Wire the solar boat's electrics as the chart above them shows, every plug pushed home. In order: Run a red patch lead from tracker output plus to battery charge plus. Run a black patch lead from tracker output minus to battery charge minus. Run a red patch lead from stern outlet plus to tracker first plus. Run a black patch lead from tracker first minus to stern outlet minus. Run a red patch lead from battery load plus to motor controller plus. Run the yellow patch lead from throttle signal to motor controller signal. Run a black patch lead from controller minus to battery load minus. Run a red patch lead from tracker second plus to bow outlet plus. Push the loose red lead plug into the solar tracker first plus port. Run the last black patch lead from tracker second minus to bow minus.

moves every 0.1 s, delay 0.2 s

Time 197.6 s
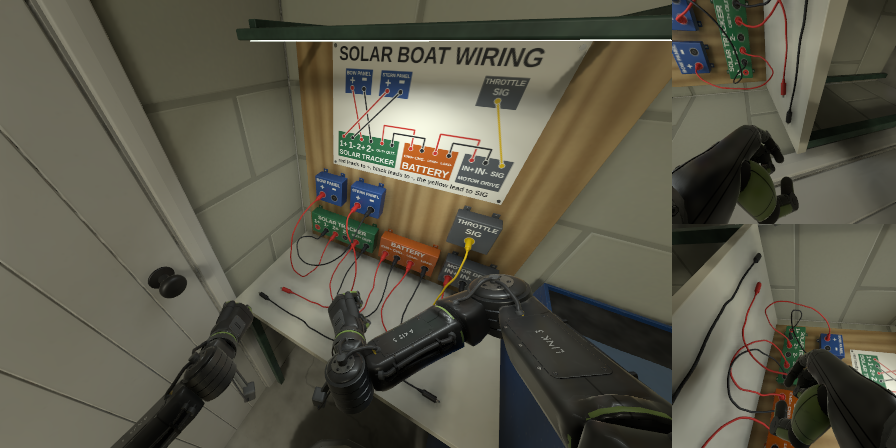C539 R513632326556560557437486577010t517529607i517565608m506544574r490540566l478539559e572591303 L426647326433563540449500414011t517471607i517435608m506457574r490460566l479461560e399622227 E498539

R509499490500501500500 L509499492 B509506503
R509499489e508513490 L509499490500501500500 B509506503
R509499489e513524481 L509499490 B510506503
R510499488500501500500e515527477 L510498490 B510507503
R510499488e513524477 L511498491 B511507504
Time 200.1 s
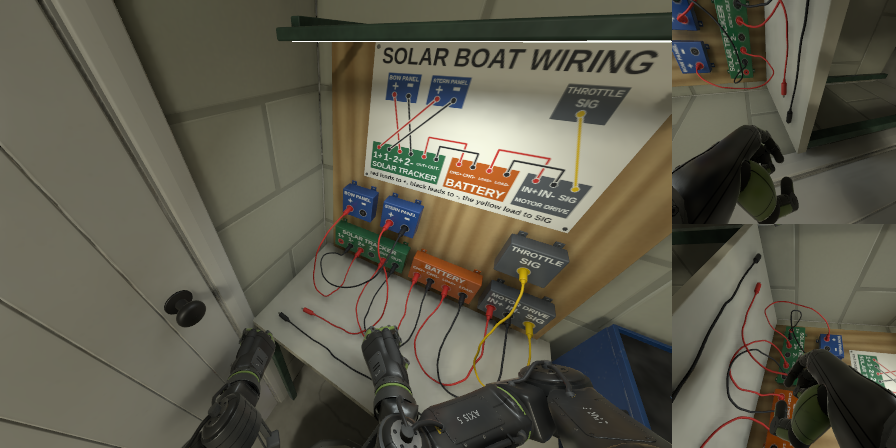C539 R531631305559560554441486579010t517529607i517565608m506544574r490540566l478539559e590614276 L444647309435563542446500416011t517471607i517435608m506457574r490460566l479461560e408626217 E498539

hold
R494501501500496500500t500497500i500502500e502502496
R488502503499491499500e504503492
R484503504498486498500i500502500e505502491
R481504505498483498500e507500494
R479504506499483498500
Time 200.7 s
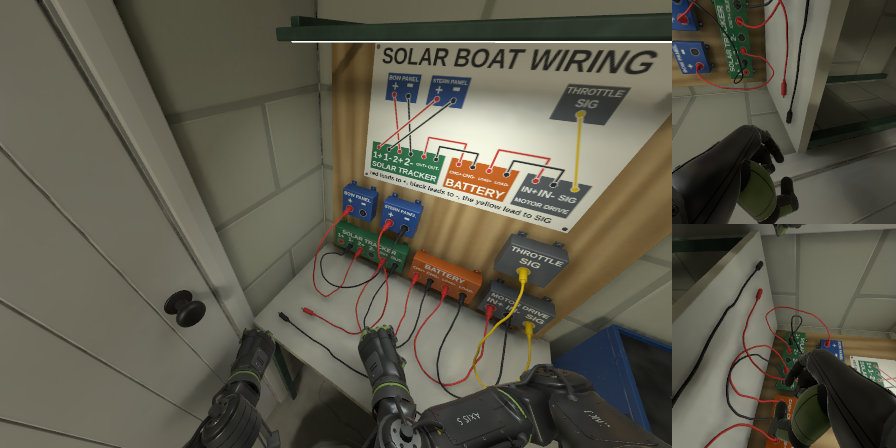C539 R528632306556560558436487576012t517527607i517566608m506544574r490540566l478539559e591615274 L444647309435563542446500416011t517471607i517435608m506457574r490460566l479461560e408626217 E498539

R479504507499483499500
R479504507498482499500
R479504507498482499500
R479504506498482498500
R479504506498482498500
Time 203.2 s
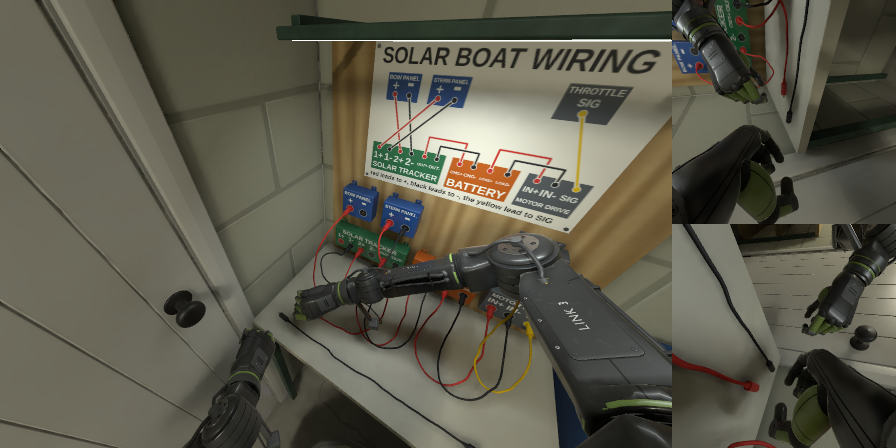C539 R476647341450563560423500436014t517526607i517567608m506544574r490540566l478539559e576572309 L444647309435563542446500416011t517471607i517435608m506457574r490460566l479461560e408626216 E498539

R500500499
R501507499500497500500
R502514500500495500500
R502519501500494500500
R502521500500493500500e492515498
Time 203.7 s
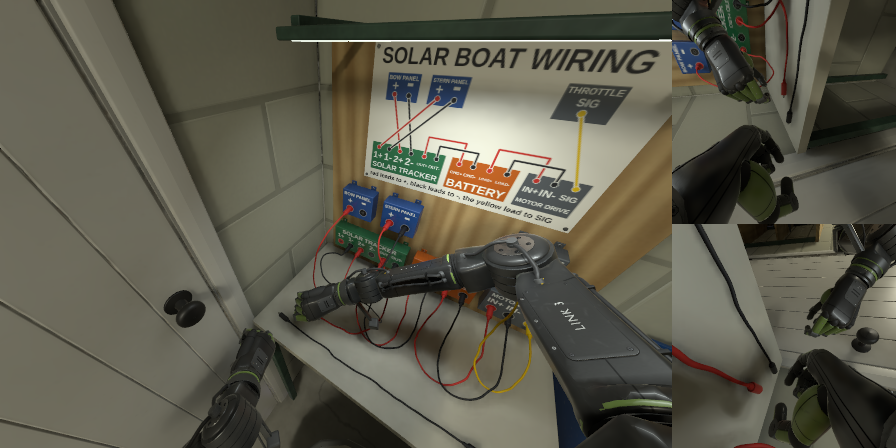C539 R476649341449563558425500434014t517526607i517567608m506544574r490540566l478539559e575572310 L444647309435563542446500416011t517471607i517435608m506457574r490460566l479461560e408626217 E498539

R501518499500495500500
R501514499
R500510499
R500506499
R500503499
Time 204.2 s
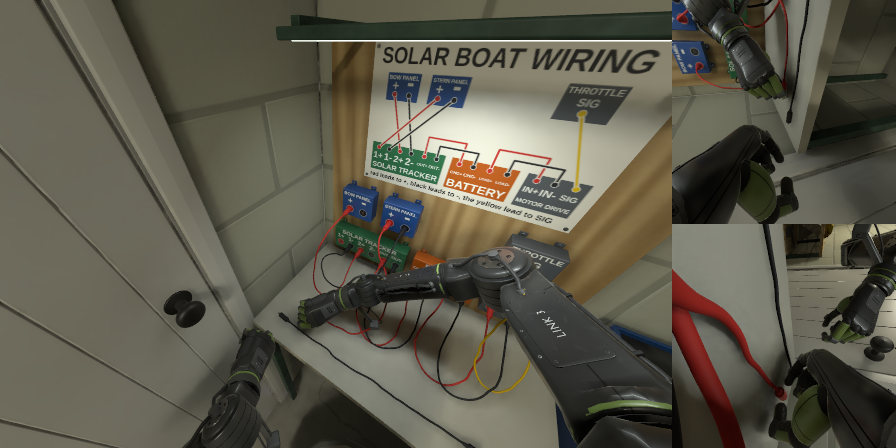C539 R477659342444563554430500428014t517526607i517567608m506544574r490540566l478539559e571579309 L444647309435563542446500416011t517471607i517435608m506457574r490460566l479461560e408626216 E498539

hold
hold
Rt501505500i500495500
hold
hold
Ri501495500
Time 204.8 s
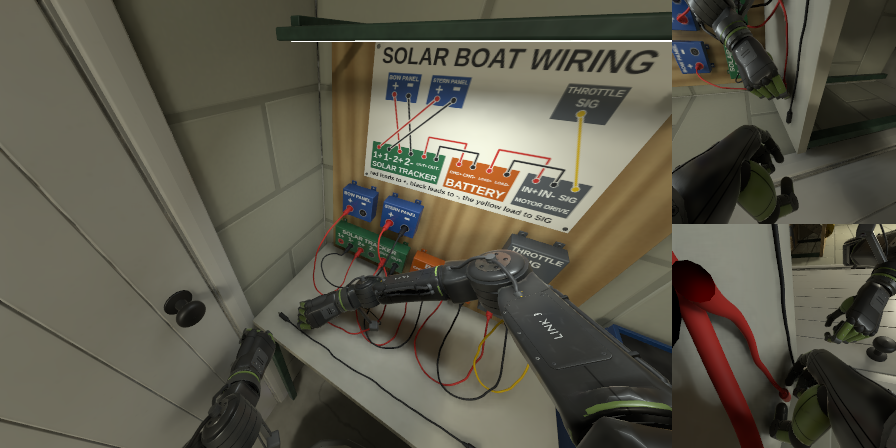C539 R476660342444563554430500428011t516528606i517566608m506544574r490540566l478539559e570581309 L444647309435563542446500416011t517471607i517435608m506457574r490460566l479461560e408626217 E498539

R502501500i501495500
Rt501497500i501495500
Ri500495500
Ri500494500
Ri501494500
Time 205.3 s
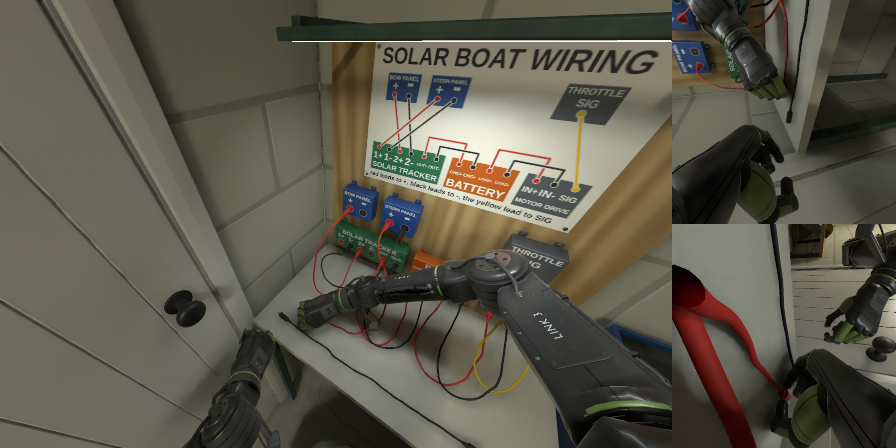C539 R476660342444563554431499428007t517530606i518561608m506544574r490540566l478539559e570581309 L444647309435563542446500416011t517471607i517435608m506457574r490460566l479461560e408626217 E498539

Ri501494499
Ri501494499
Ri501494499
Ri500499499
Rt500504499i501497498m500500499r500500499l501501499
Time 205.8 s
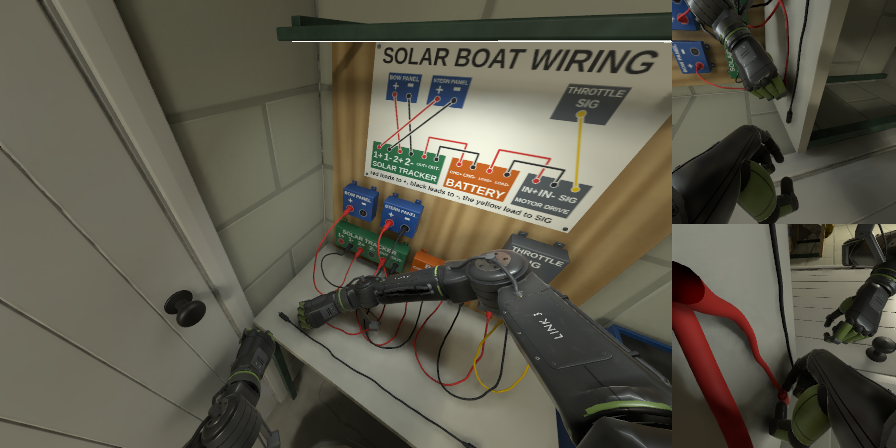C539 R476660342444563554431499428007t518528606i519556608m506544574r490540566l478539559e570581309 L444647309435563542446500416011t517471607i517435608m506457574r490460566l479461560e408626217 E498539

Rt500508497i501494496m500500497r500500497l501501497
Rt501510497i502491495
Rm500500497r500500497
Ri502489495m500500497r500500497l500500498
Rm500500497l500500498
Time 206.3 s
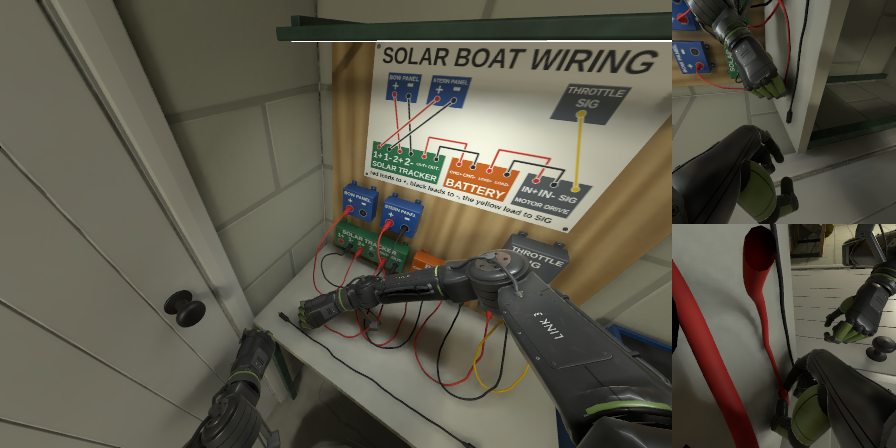C539 R476660342444563554430500428003t518532606i519557608m507544571r490540563l479540557e570580309 L444647309435563542446500416011t517471607i517435608m506457574r490460566l479461560e408626217 E498539

Rm500500497r500500497l500501498
Ri502489494m500500497r500500497l501501498
hold
R502500499m500500497r500501497l500501498
R502496499
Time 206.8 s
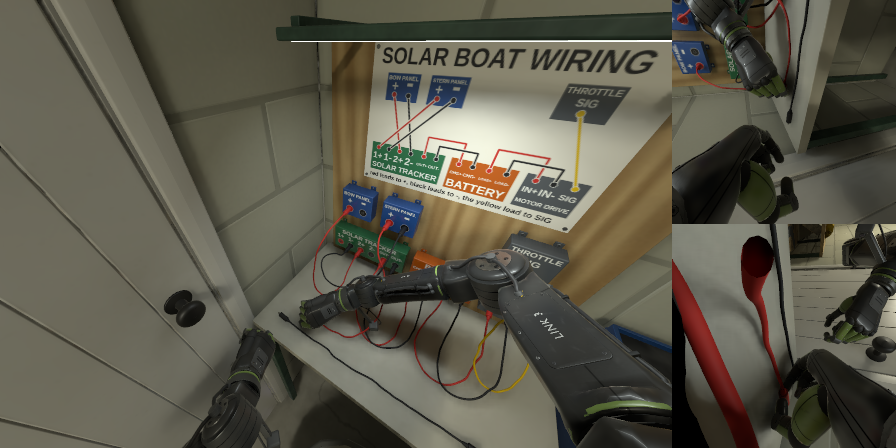C539 R476660342444563554431500428002t518533606i518557609m507544567r490540559l479541554e570580309 L444647309435563542446500416011t517471607i517435608m506457574r490460566l479461560e408626217 E498539

R501490499
R499483500t499503497i502491495m500501498r499501499l500501498
R497477502t498500498i501494496
R495472503i501493496r500502499l500500499
R495473503r500501500l500499501
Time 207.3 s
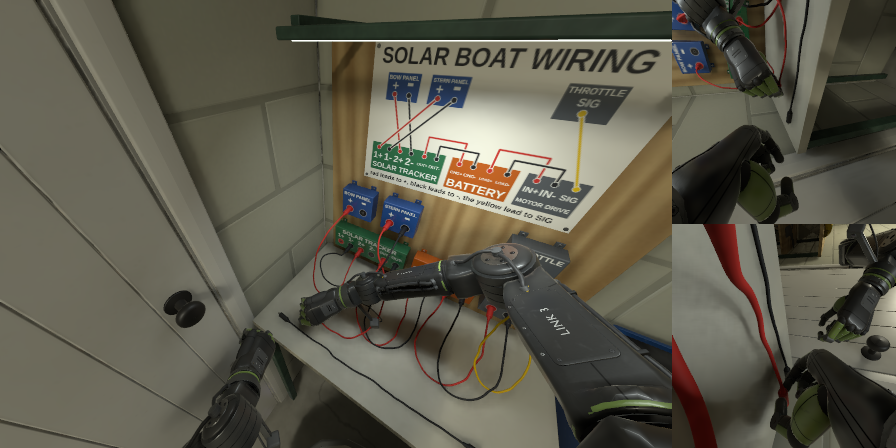C539 R476655342444563554430500428003t519533607i518557609m507544564r490542556l478542551e572577309 L444647309435563542446500416011t517471607i517435608m506457574r490460566l479461560e408626216 E498539

R496478502m500500501
R497486501
hold
hold
hold
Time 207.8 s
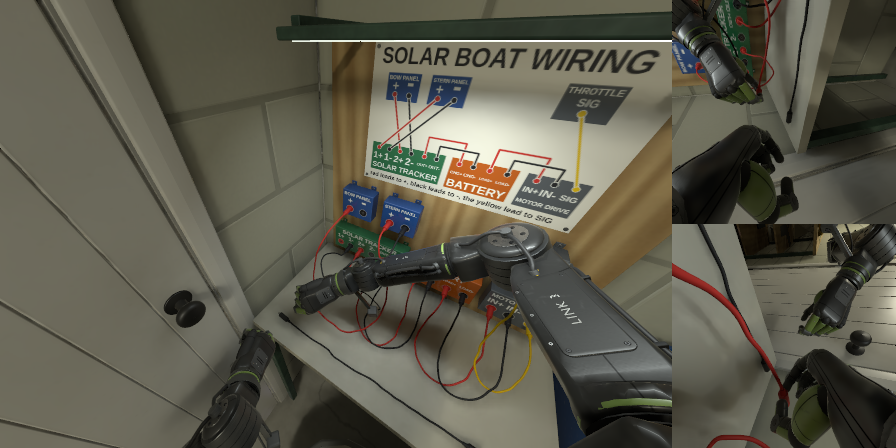C539 R474644343444563554430500428004t518531606i518556608m507545564r490543556l478541552e572568311 L444647309435563542446500416011t517471607i517435608m506457574r490460566l479461560e408626216 E498539

hold
hold
R500497499503502497500
R499495498507504493500
R497494497509505490500
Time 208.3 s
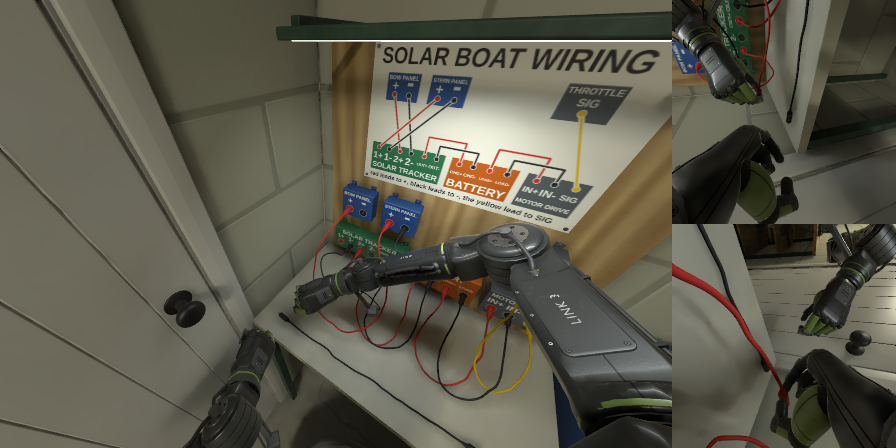C539 R474645343445563555430501429004t518531606i518556608m507545564r490543556l478541552e571568311 L444647309435563542446500416011t517471607i517435608m506457574r490460566l479461560e408626216 E498539

R496493498511506488500
R496493498511506487500t500503499
R496493498511507487500
R496494501509510489500t500502499
R495495503506512492500t500502498i502493496e475491501
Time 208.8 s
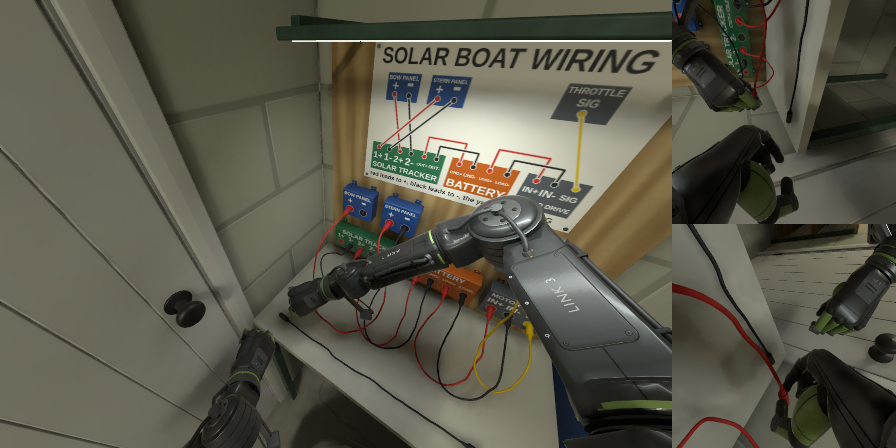C539 R473642343465561571426528439004t518532606i518556609m507545564r490543556l478541552e564557313 L444647309435563542446500416011t517471607i517435608m506457574r490460566l479461560e408626216 E498539

R494497505503515496500e485506501
R493498506501517499500e492516501 Le500500500
R492498508501518501500t499501499i500494497e495522500
R492499508500519501500i500493496e495529499
R491497509500519501500i500494497e491526498 Le500500501
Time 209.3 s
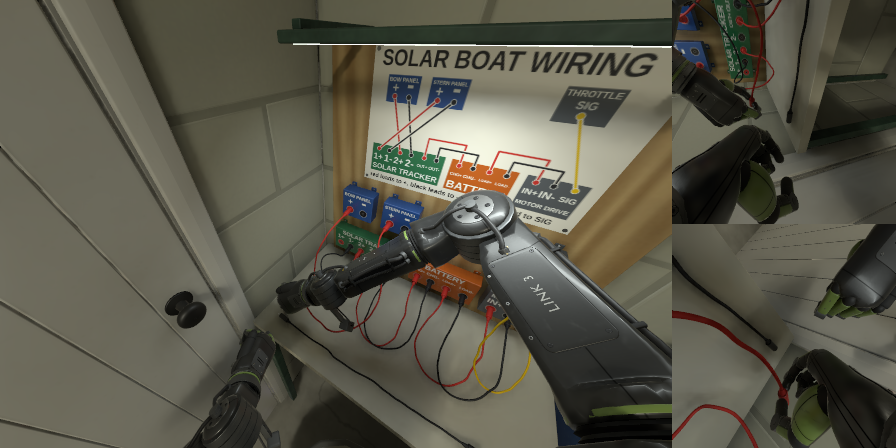C539 R470641347492558581416540463003t518532606i520556609m507545564r490543556l478541552e554554314 L444647309435563542446500416011t517471607i517435608m506457574r490460566l479461560e408625216 E498539

R492499509501519501500t500502498i501493496
R492499508501519501500t500503498
R491496509501518501500t500502499i501494497e481515496
R494498507501514501500e485516496
R497499505501509501500i501493496e490512497
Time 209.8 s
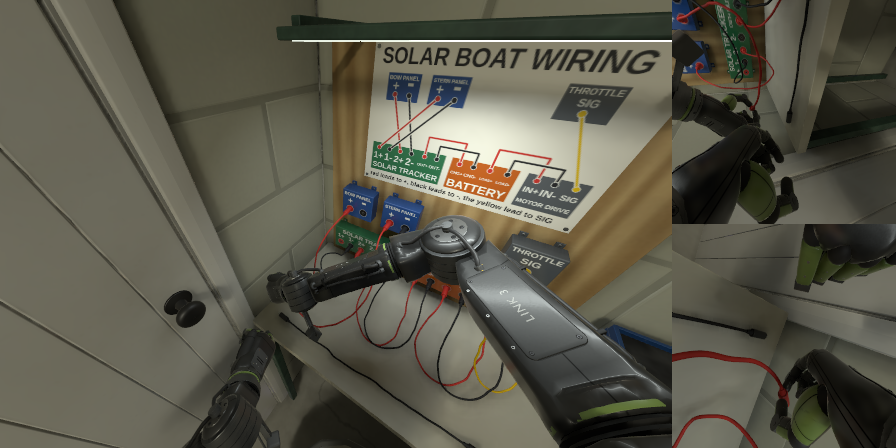C539 R466640352520557579408538496004t518532607i518556609m507545564r490543556l478541552e547566313 L444647309435563542446500416011t517471607i517435608m506457574r490460566l479461560e408626216 E498539

R499499502500505501500i501494496e496507498
hold
hold
R501499499501499500500
hold
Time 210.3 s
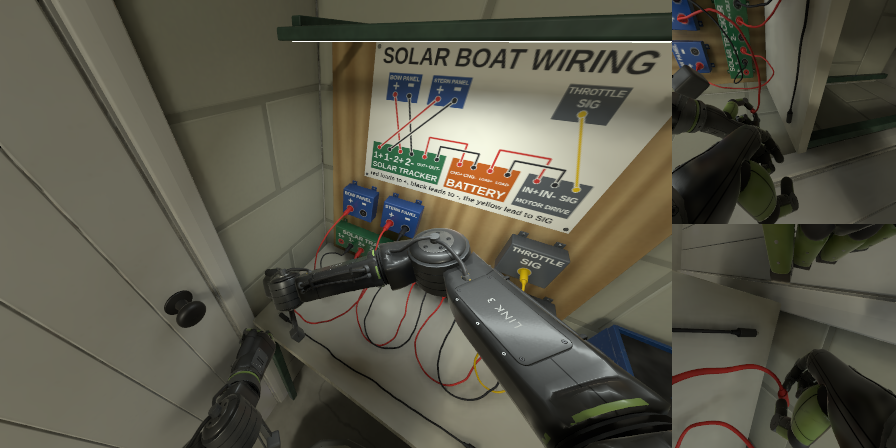C539 R465640354529558576407537508004t518532607i518556609m507545564r490543556l478541552e542571312 L444647309435563542446500416011t517471607i517435608m506457574r490460566l479461560e409626217 E498539

hold
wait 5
R505499505499504498500e498505499
R509499512499509496500e496510497
R512499518499512495500e492512496
R514498521499513495500t499502498i501493496e491514495
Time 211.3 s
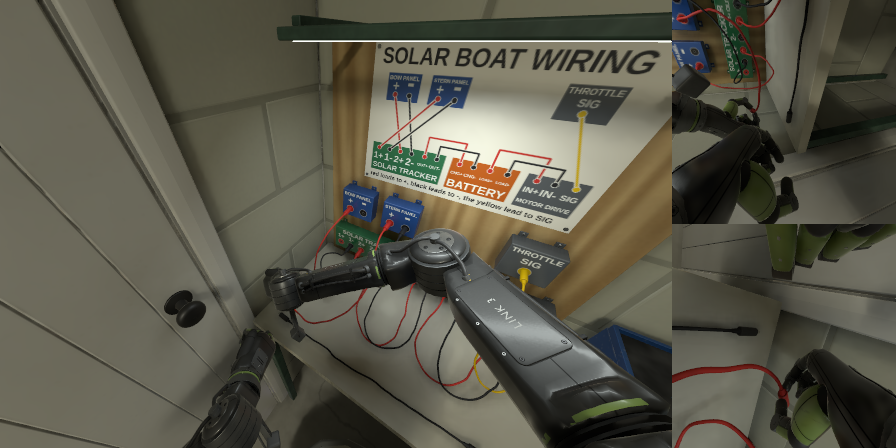C539 R466640355531557576408538509004t518532607i518556609m507545564r490543556l478541552e542572312 L444647309435563542446500416011t517471607i517435608m506457574r490460566l479461560e408626217 E498539

R515499521499513495500e490513495
R516499520499512495500t499503498i502492496e490511495
R516498519499510496500t499504497i502491495m500500499l501501499e492511495
R517498519499509497500t499503498i501492496e494510495
R517499518499508497500t500506497i501490495e494509495
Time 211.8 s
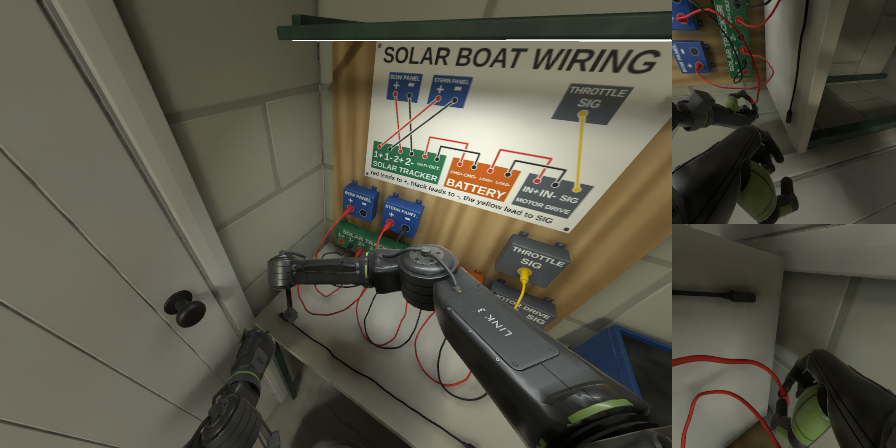C539 R474640366553555564417547529004t518532607i518556609m507545564r490543556l478541552e538578309 L444647309435563542446500416011t517471607i517435608m506457574r490460566l479461560e409626216 E498539

R517500518499508497500t500507496e491507495
R517499518499507497500t500508496i502488494e491503497
R517498517499506498500i502489494r500501499
R517498515500505499500t500504497i502491495
R517498513500503499500
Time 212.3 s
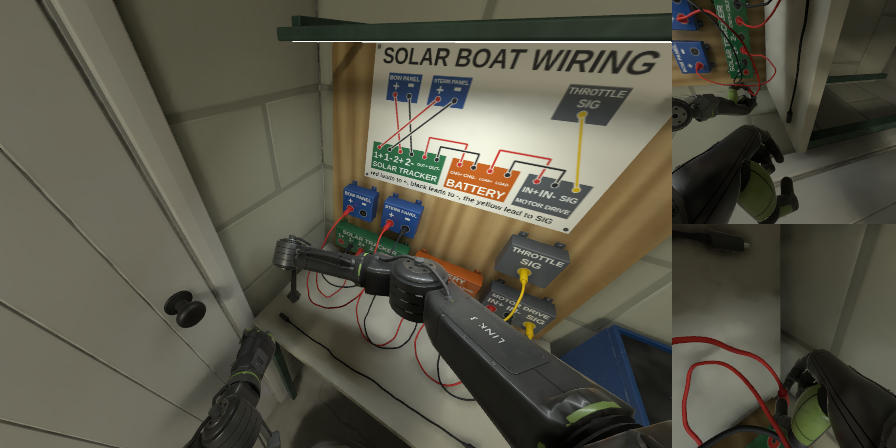C539 R484640376566553553425553540003t518532607i518556610m507545563r490543556l478542551e534583307 L444647309435563542446500416011t517471607i517435608m506457574r490460566l479461560e409626216 E498539

R517499512r500500501l500499501
R518499512m500500501
R518499511r500499501
R516499510
R513498508
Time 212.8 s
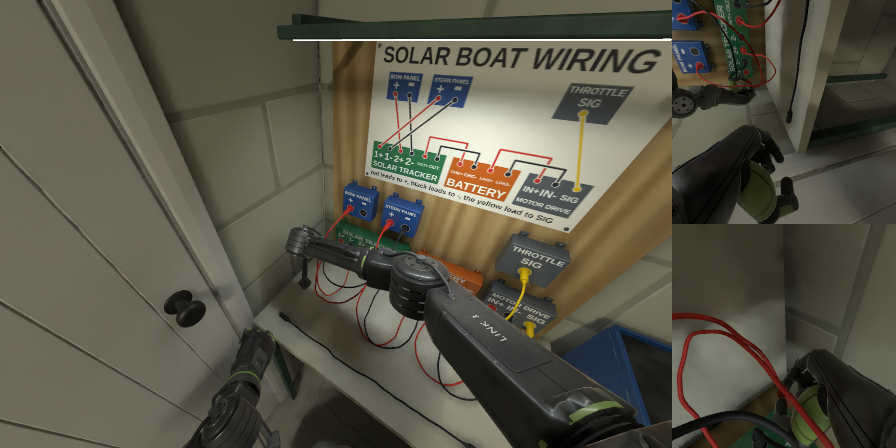C539 R493639384570552549428555543003t518532607i519556610m507545563r490543557l478541551e535582308 L444646309435563542446500416011t517471607i517435608m506457574r490460566l479461560e409626216 E498539

R509498505
R505498502
hold
hold
hold
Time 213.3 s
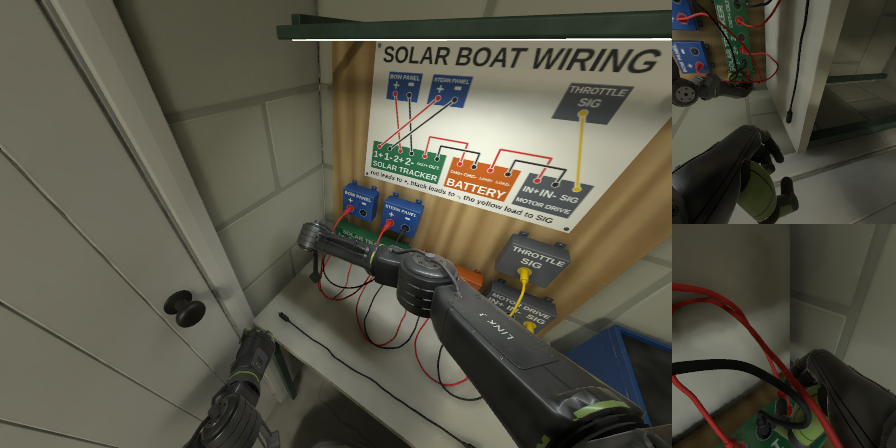C539 R498639388570552549428555543003t518532607i519556610m507545564r490542557l478541552e538581308 L444646309435563542446500416011t517471607i517435608m506457574r490460566l479461560e408626216 E498539

hold
R503498502
R505498504
R504498504
R503499503
R502500502
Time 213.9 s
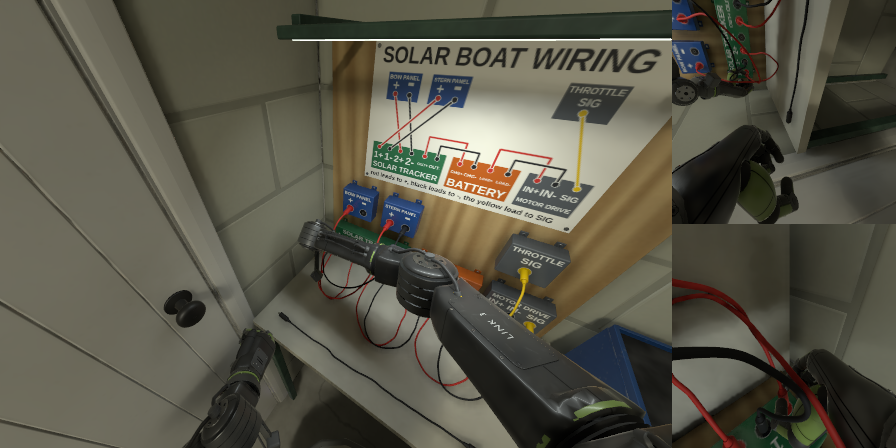C539 R499639389570552549428555543003t518532607i519556610m507545564r490542557l478541552e538581308 L444646309435563542446500416011t517471607i517435608m506457574r490460566l479461560e408626216 E498539

R502500502
R502499501
R502498501
R502498501
R501497501
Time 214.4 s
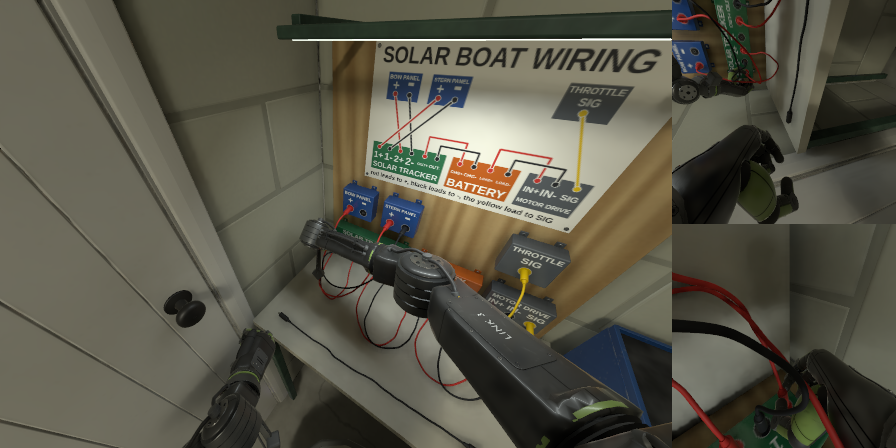C539 R500639391570552549428555543003t518532607i519556610m507545564r490542557l478541552e536581308 L444646309435563542446500416011t517471607i517435608m506457574r490460566l479461560e408626216 E498539

hold
Rt499505497
Rt499506497i501490495m500500499r500501499
Rt500507496i502489494l500501499
Rt500510494i503486492
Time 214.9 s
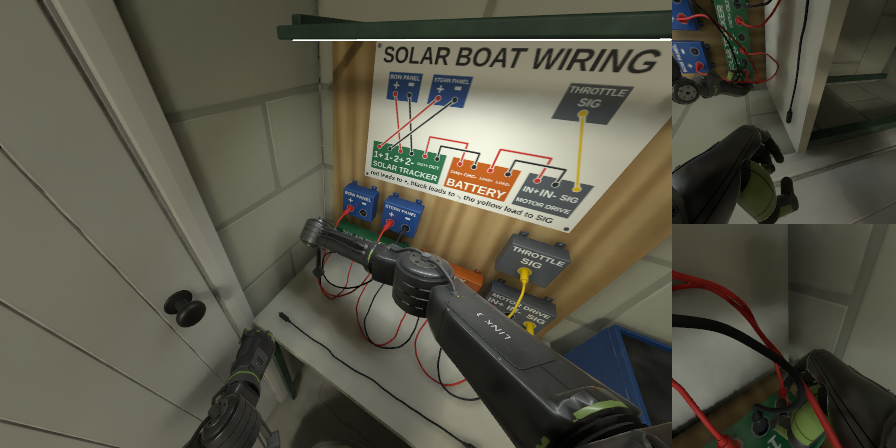C539 R500639392570552549428555543003t519532607i519556610m507545564r490542557l478541552e536581308 L444646309435563542446500416011t517471607i517435608m506457574r490460566l479461560e409626216 E498539

R502498500t501517490i505480487m500500501r500499501l501500500
R502498501t501520487i504478483
R504497502t502523485i506476481m500501500r499500500
R506497503t501524484i506475480m500500499
R508497504t501524484
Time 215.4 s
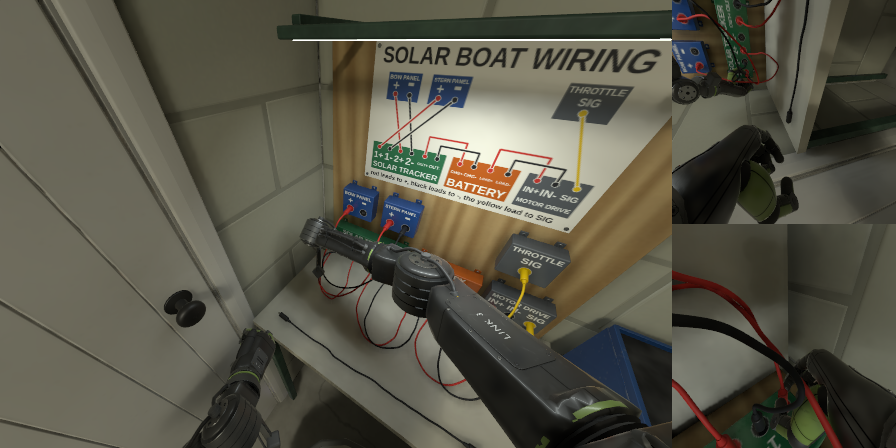C539 R500639392570552549428555543003t519532607i518556610m507545564r490542557l478541551e536581308 L444646309435563542446500416011t517471607i517435608m506457574r490460566l479461560e409626216 E498539

R510497506l500501499
R511498507
R512498508
R513498508
R514499509
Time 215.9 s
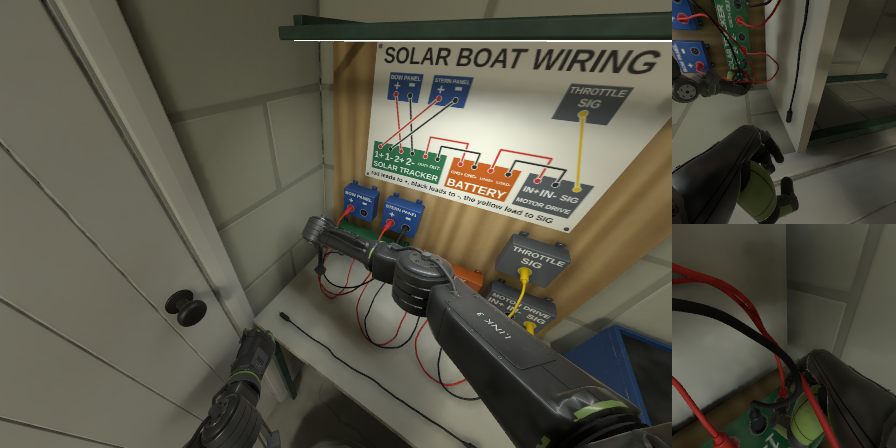C539 R501638393569553549428554543002t520533607i519556610m507545563r489543556l478542551e536580309 L444646309435563542446500416011t517471607i517435608m506457574r490460566l479461560e409626217 E498539

hold
hold
hold
R506499502t499518489i504480486
R501499499t499507497i501492496
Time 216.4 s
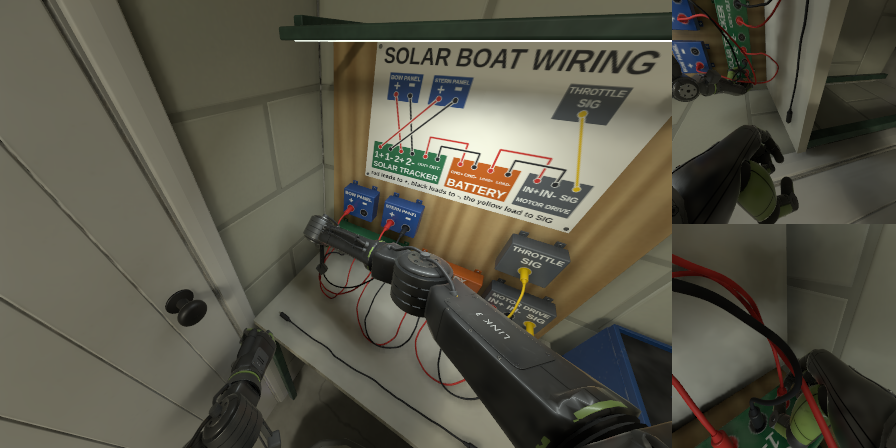C539 R502639395569553550428554542002t521533607i519556610m507545563r489543556l478542551e536580309 L445646309435563542446500416011t517471607i517435608m506457574r490460566l479461560e409626217 E498539

R501499498t500499500i500501500
R501499499t501496501i500503500
R500498500t501494501i500505500
R498495500t498492500i499511498m500499505r500500502l500498503
R494492499t497497499i499508498m500498507r501497504l500499503
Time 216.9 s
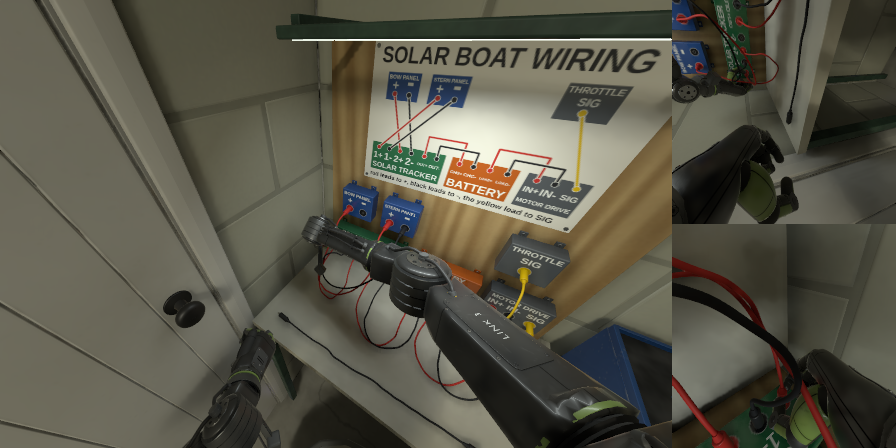C539 R501639394570552549428555543005t521531608i518558610m507545563r489543556l478542551e534580308 L444646309435563542446500416011t517471607i517435608m506457574r490460566l479461560e409626216 E498539

R491489498t497502499i499504499m500498508r501498506l501498506
R488492494501500501500t498504499i500499500m500500506r500499503l501499503
R485496489502500502500m500501504r500500502l501498504
R482498482502499503500m500501503r500500502
R478498476502498503500r500500503l500499503e506501502
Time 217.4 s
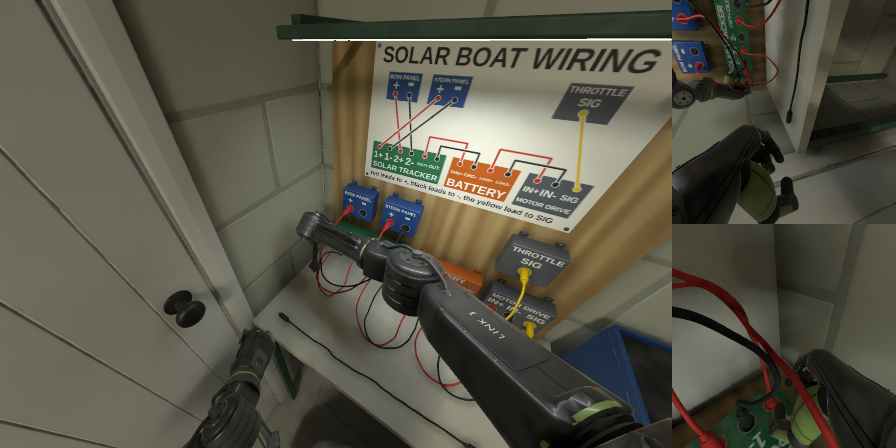C539 R497635394569552549428554544011t518528607i517566608m507543571r490541562l479540556e531579307 L444646308435563542446500416011t517471607i517435608m506457574r490460566l479461560e409626216 E498539

R476498472501498503500r500500502
R477498470501497503500r500500502
R477500468502496503500
R478499470502497502500
R483499477501498502500r500500501
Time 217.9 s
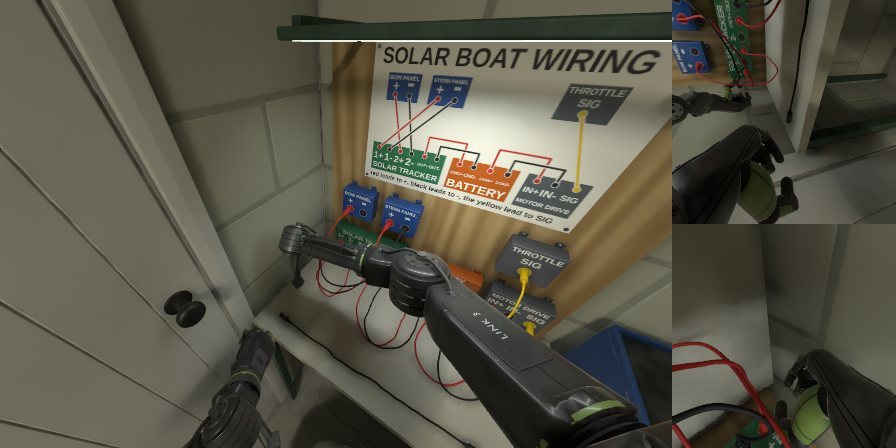C539 R484635381564555554423549542010t518529607i518565608m507544574r490541565l478539559e535580308 L444647309435563542446500416011t517471607i517435608m506457574r490460566l479461560e409626216 E498539

R488499483500498501500
R495499491
hold
hold
R497498492501495502500
